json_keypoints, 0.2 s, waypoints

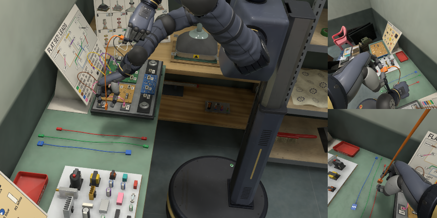R 546 179 951, 0 34 -94, 100 -6 -2, 13, tips 15 27 125, 15 66 125, 6 44 74, -10 41 66, -21 39 60. L 478 184 1237, 42 0 -91, -1 -100 0, 4, tips 18 -34 106, 18 -61 107, 7 -45 63, -10 -42 56, -22 -42 51. Base. Camera 308 1279 1899, 1 -76 -65, -99 -8 7
{"right": {"points": [546.5, 137.8, 1063.7, 529.9, 179.8, 951.3, 562.5, 178.0, 950.6], "thumb": [14.8, 27.3, 124.6], "index": [15.4, 66.1, 125.3], "middle": [6.4, 43.9, 74.0], "ring": [-9.7, 40.7, 66.3], "little": [-20.9, 39.5, 59.6]}, "left": {"points": [427.2, 184.8, 1346.0, 477.7, 172.2, 1237.3, 478.0, 196.3, 1237.3], "thumb": [17.8, -33.7, 105.8], "index": [18.1, -60.7, 107.3], "middle": [6.5, -45.0, 62.6], "ring": [-10.1, -42.4, 56.0], "little": [-21.9, -41.8, 50.6]}, "base": [0.0, 0.0, 0.000]}

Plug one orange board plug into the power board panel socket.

{"right": {"points": [547.9, 137.4, 1063.4, 536.3, 179.1, 950.9, 560.9, 177.9, 950.6], "thumb": [14.8, 33.1, 124.6], "index": [15.4, 62.2, 125.2], "middle": [6.4, 44.0, 74.2], "ring": [-9.8, 40.9, 65.5], "little": [-20.7, 39.5, 59.7]}, "left": {"points": [426.9, 184.7, 1346.2, 477.5, 174.1, 1237.5, 477.7, 194.3, 1237.5], "thumb": [18.4, -38.4, 103.1], "index": [18.8, -55.6, 104.7], "middle": [6.5, -45.0, 62.5], "ring": [-10.6, -41.8, 56.7], "little": [-21.3, -41.4, 51.3]}}
